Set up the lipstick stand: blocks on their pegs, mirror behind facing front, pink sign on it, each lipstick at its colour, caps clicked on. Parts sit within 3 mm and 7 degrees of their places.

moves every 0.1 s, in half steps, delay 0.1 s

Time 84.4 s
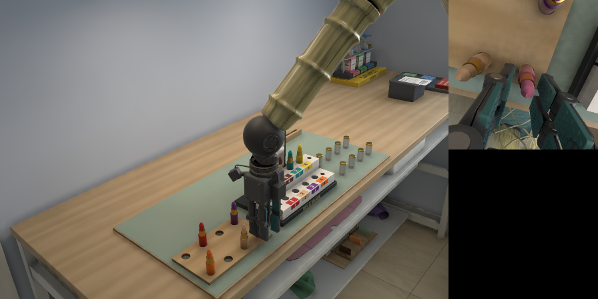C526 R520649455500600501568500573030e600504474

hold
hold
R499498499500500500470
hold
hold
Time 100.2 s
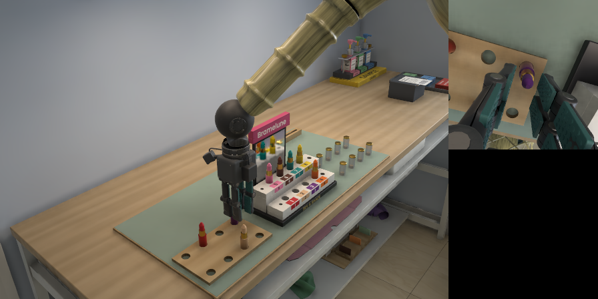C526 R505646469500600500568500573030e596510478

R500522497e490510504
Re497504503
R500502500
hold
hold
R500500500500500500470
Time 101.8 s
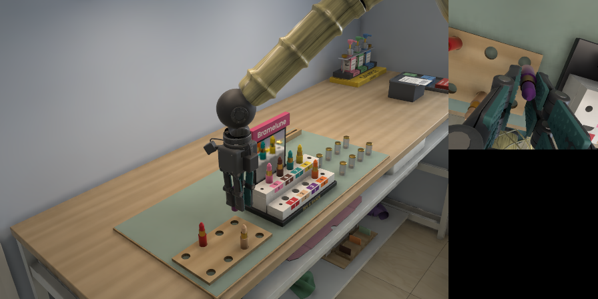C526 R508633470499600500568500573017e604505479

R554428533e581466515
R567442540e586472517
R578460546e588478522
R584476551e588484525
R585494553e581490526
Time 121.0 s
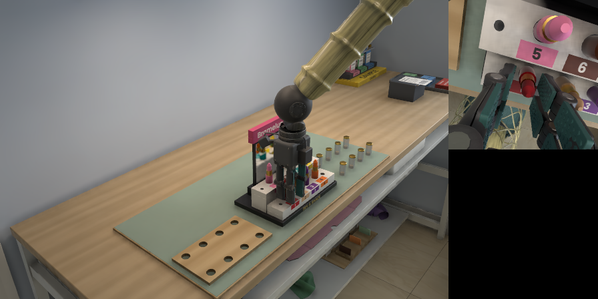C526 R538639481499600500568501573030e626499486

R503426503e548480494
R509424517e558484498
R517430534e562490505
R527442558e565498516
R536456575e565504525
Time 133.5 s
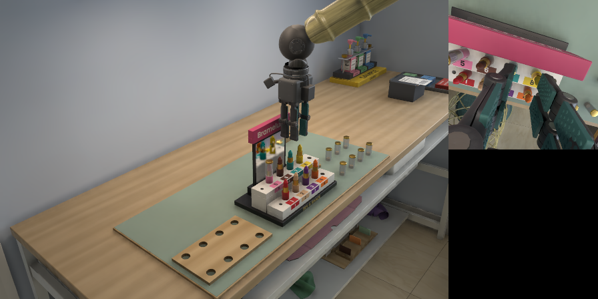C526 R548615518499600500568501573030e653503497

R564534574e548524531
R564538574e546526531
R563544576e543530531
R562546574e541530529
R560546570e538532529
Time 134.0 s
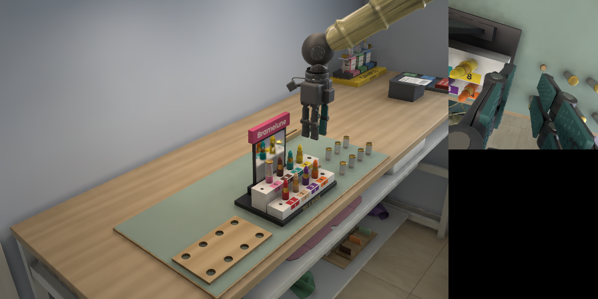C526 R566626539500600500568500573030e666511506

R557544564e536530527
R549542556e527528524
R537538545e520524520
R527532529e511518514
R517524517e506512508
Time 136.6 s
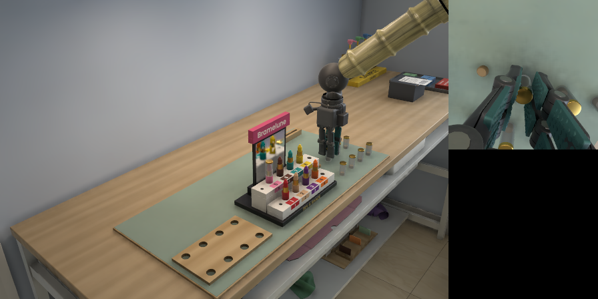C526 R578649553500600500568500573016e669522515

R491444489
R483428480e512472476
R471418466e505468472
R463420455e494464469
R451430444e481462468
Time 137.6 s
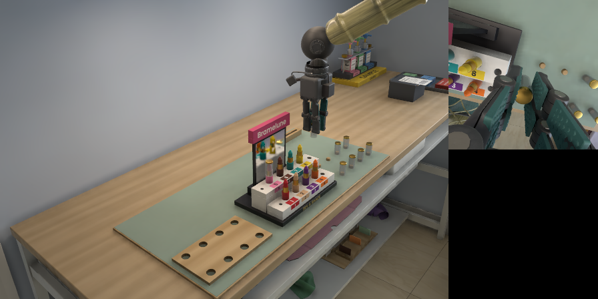C526 R559617530500600501568499573016e660505500

R434480421e446478472
R434486424e445480474
R437492427e445486474
R443498433e447490477
R453504443e455494481
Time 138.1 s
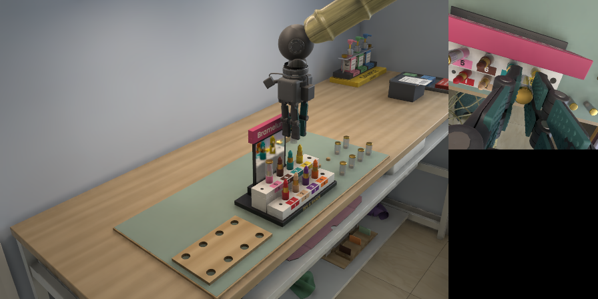C526 R541614510500600501568499573016e645500492

R463508455e463496486
R476510471e473500493
R486512483e483500497
Re493502501
R499502499
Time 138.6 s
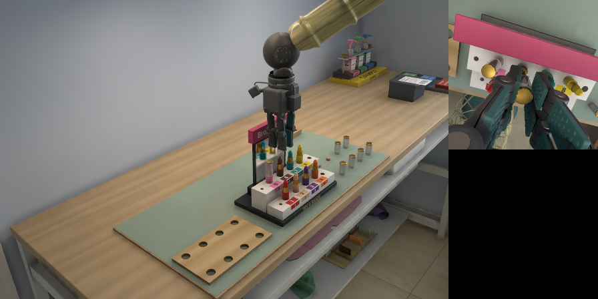C526 R534616501500600500568500573016e638499490

hold
hold
R500514500
R501528499
R500530500501500501500
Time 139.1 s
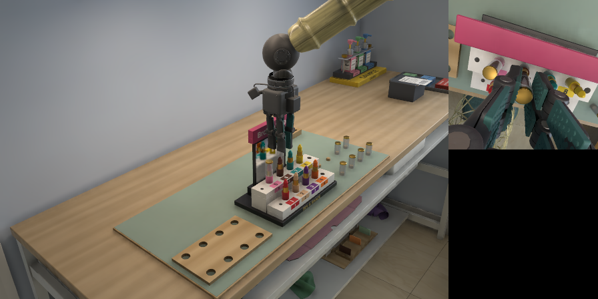C526 R534618501500600500568500573016e637500491

R499524499
R500518497
R501516499
R500510500
R500510500
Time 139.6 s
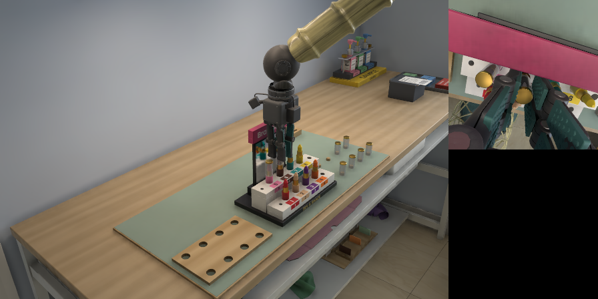C526 R534623501499600501568500573016e635500491

hold
hold
R500508500
R499506501
R493504504
R490504507
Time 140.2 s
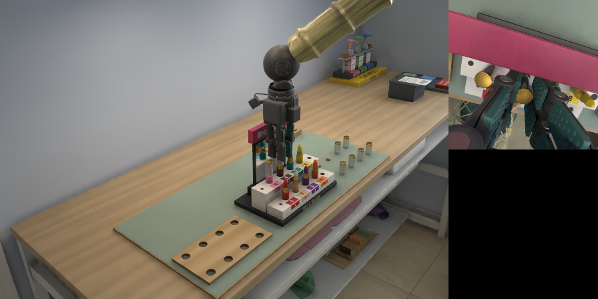C526 R534622501500600501568500573016e634501491

R491506497e494506506
R497508483
R510508484
R517508494
R516508510
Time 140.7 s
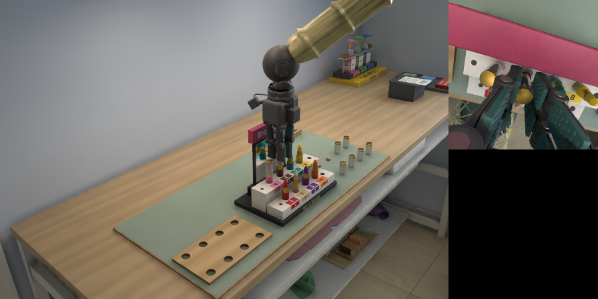C526 R534622500499600502568499573016e635500490

R507510521
R492510514
R480506503
R490504493
R503504489
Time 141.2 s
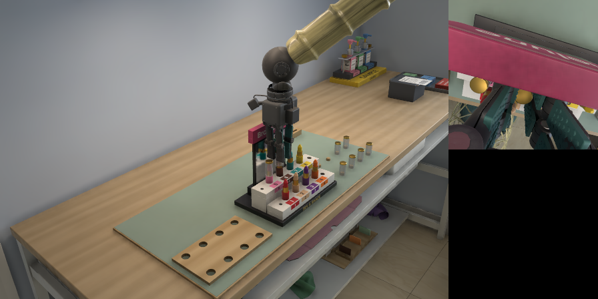C526 R533624502500600500568500573016e634502492

hold
hold
hold
hold
hold
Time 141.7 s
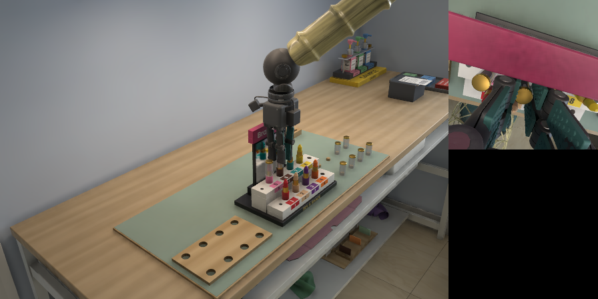C526 R534625501499600501568500573016e634501491

R501510499
R501522499
R500528500e489512511
R500534500
R500534500
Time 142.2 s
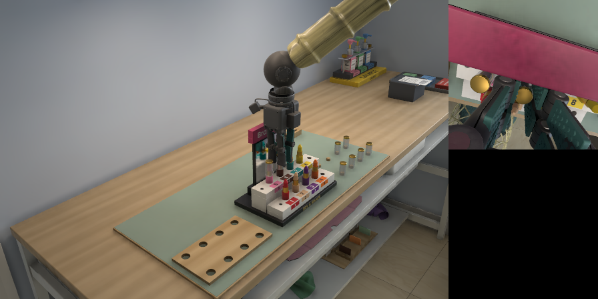C526 R534626501499600501568500573016e633502492

R500532500
R500518500
R501504501
R500500500
R500500500
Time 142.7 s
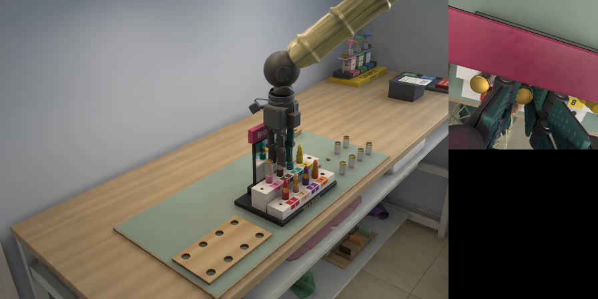C526 R534626501499600501568500573015e634502492

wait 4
R500502500
hold
hold
R500502500500500500514
hold
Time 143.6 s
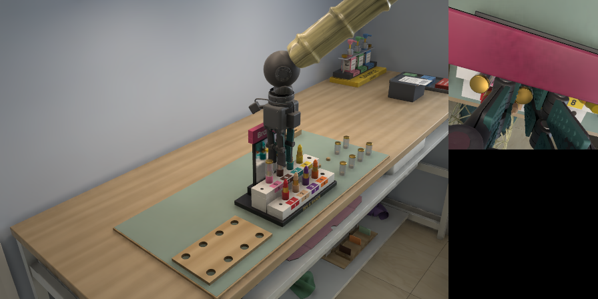C526 R534626501499600501568500573015e634502492

hold
R500500500
R500490500
R500472500
R501458501
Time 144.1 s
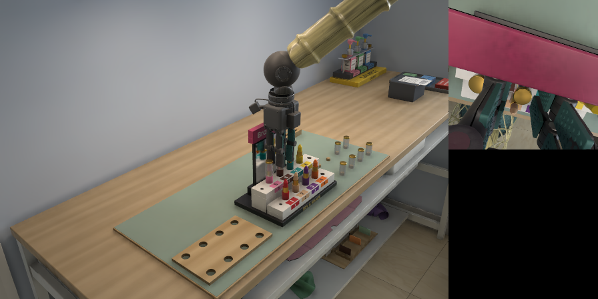C526 R534625501499600501568500573030e635501491

R507450507e528490497
R519454521e540494505
R536464541e550500512
R552482559e557506519
R563498573e561514526
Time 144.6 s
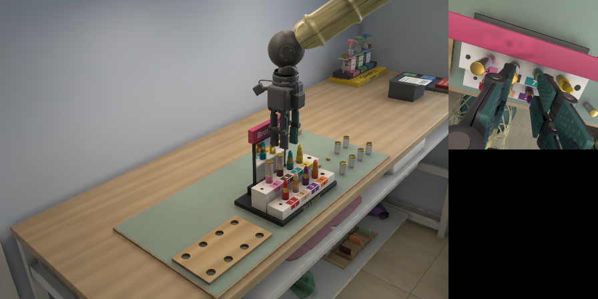C526 R540614507499600501568500573030e647500493

R567510580e561520532
R570520580e558524532
R570526580e554524531
R569530578e551526531
R566532579e548530531
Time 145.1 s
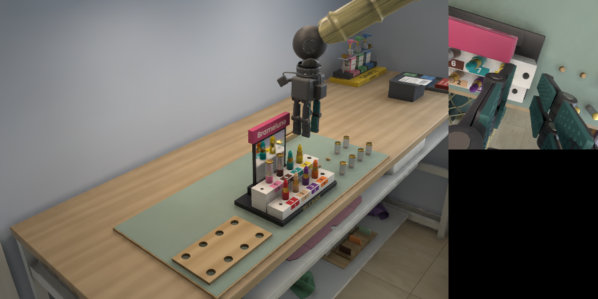C526 R558618529499600500568501573030e663506502

R567536577e547532529
R566538576e543532528
R566540576e541532526
R563542573e538534526
R560542570e534536525
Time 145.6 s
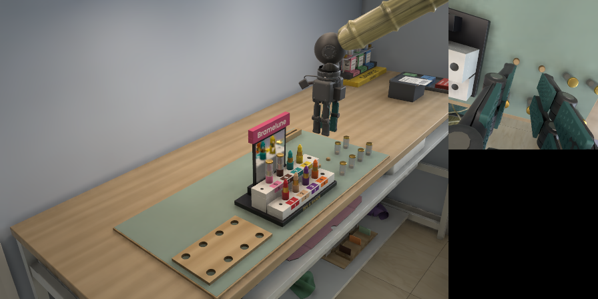C526 R576628550499600500568501573030e676516510

R552540559e529532522
R543536548e520528520
R529528534e511520514
R517522520501500499500e504514510
R509514508
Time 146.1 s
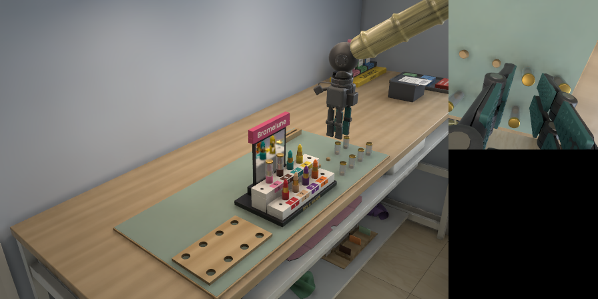C526 R588638563499600500568500573030e681523515

hold
hold
R499498499
hold
hold
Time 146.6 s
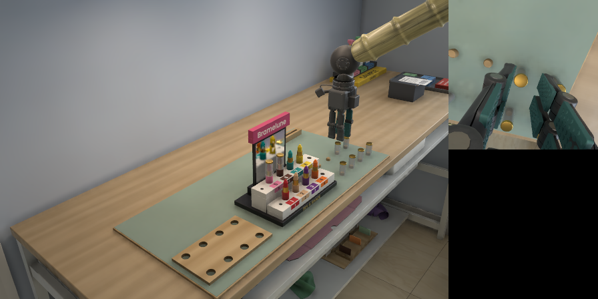C526 R588639564500600501568500573030e681523515

hold
R499498499
hold
R499498499
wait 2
R497512497
R496524496
R497536494
R499540496
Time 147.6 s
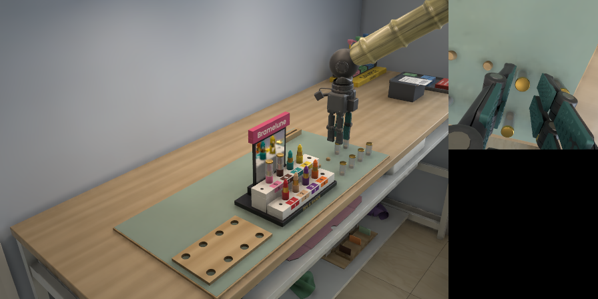C526 R588644563500600501568500573030e679524516

R499534499
R500522500
R500510500
hold
R500498497
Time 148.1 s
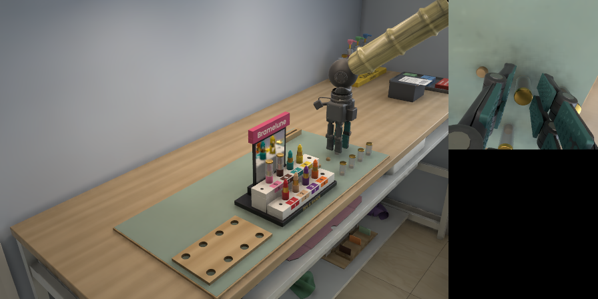C526 R588649563500600501568500573030e677525517

hold
R500498500500500500470
hold
hold
hold
R500496497e504504501
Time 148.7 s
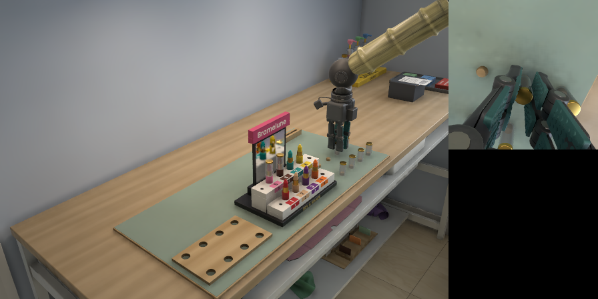C526 R588649563500600500568500573016e677525517

R500484497e508498497
R496468496e508490491
R486452483e504480484
R474442469e496472479
R461438454e486464475
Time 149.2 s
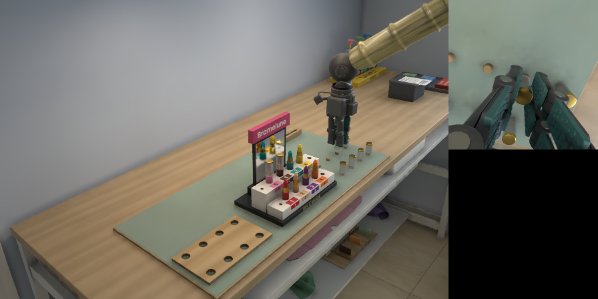C526 R586642561500600501568500573015e678522514

R450438443e476462473
R444444434e469462472
R441450431e466466472
R440456430e464468473
R438458429e462470474
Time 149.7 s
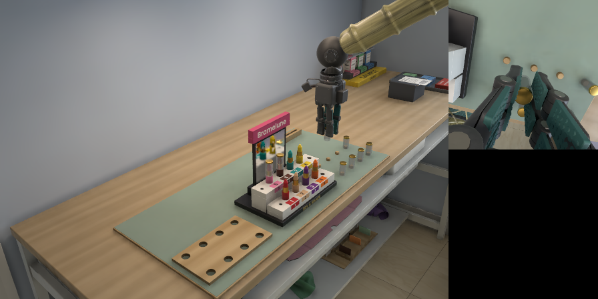C526 R572627545500600501568499573015e670511506

R438460429e459470474
R438462426e456472474
R437466424e454474472
R436470426e452476472
R440476430e452480475
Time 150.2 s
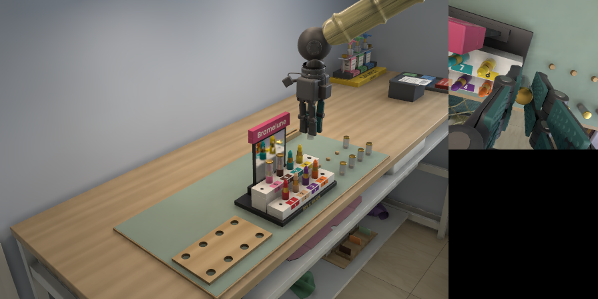C526 R555617525500600501568499573015e657503498

R444482437e453482476
R453492445e457488481
R463502455e465494488
R477510472
R489512486
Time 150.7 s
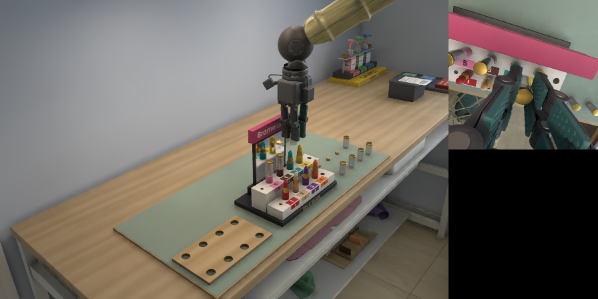C526 R543615510500600501568499573015e647500494

R496508496
R499504499
hold
hold
R500512500
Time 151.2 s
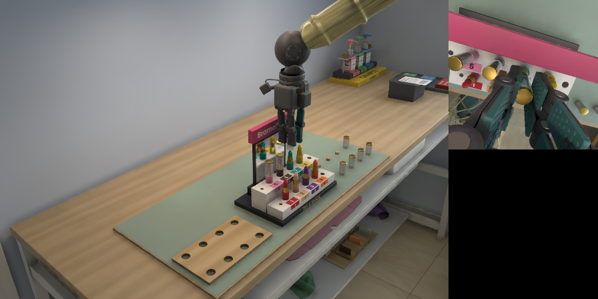C526 R542616510500600500568500573015e646500494

R500526500
R500530500
R499524499
R500518497
R501516499
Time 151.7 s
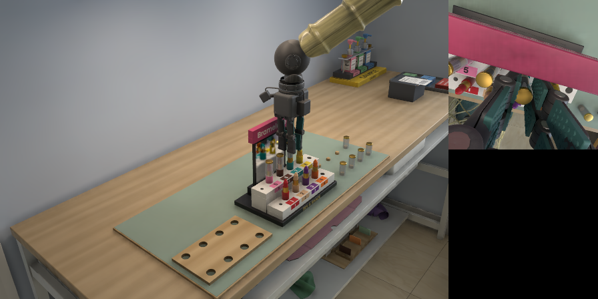C526 R542623510500600500568500573015e643502495

hold
R500510500
hold
hold
R500508500
R500506500
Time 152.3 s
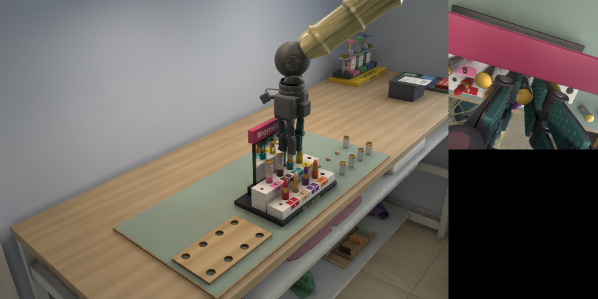C526 R542623510500600501568500573015e643502495

R494504506
R490504507
R491506497e494504503
R497508483e499500499
R510508484e508496497
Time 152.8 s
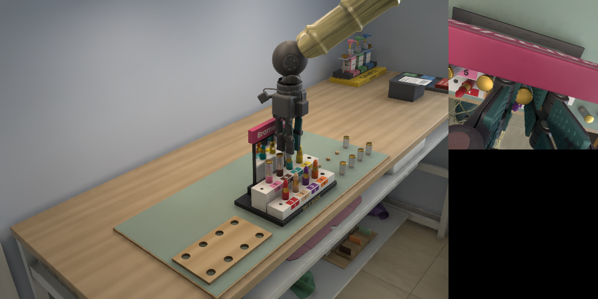C526 R541622509500600501568499573015e642502495

R518508496e518498501
R516508510e516506510
R506510520e506512514
R492510514e489510511
R480506503e482506504
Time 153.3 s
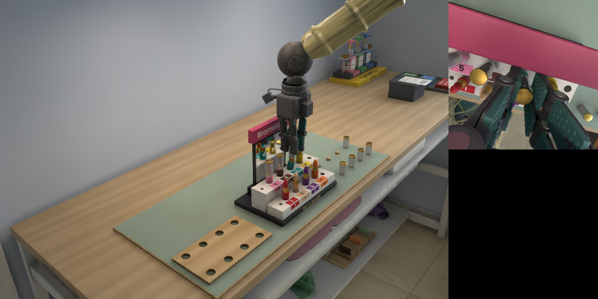C526 R542624511499600500568500573015e644503496

R489502494e487498496
R503504489e499498496
R507504493501500501500e504498499
hold
hold
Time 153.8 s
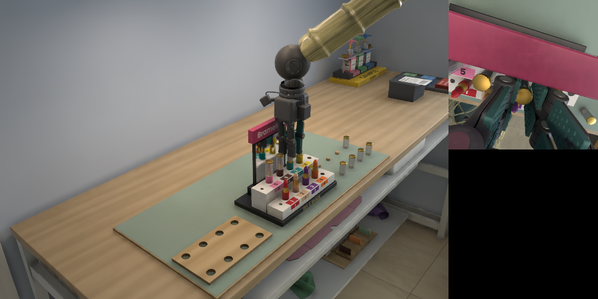C526 R542625510499600501568500573015e642503495

hold
R500510500
R500522500
R500528500
R500534500
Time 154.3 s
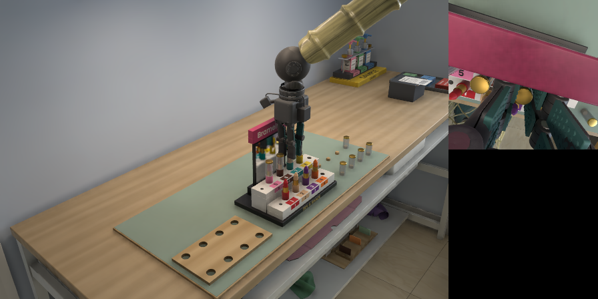C526 R542626509499600501568500573015e641503496

R500536500
R501532501
R501518501
R501504501
R501500501
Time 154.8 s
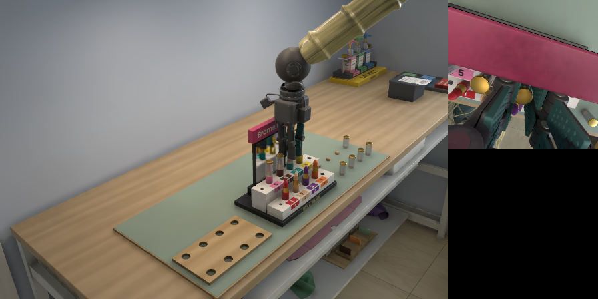C526 R542626509499600501568500573015e642503495

R500500500
hold
hold
R500500500500500500514
hold
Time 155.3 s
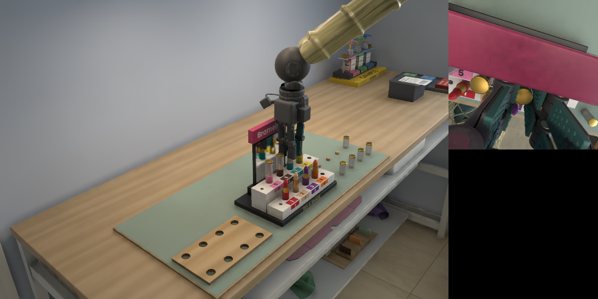C526 R542626509499600501568500573015e641503495

hold
hold
R499490499
R500472500e513496498
R503456503e523492497
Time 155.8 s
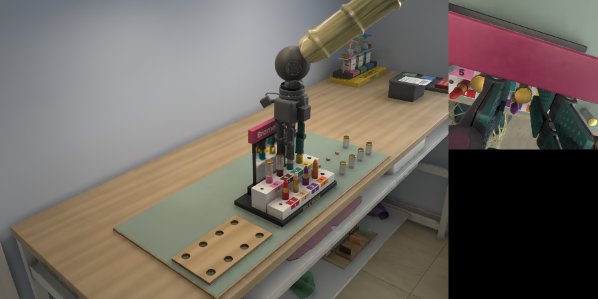C526 R542624510499600501568500573029e643502495

R509448508e530490495
R519454521e538494498
R536468541e548502508
R554484562e558510518
R566498576e562516525
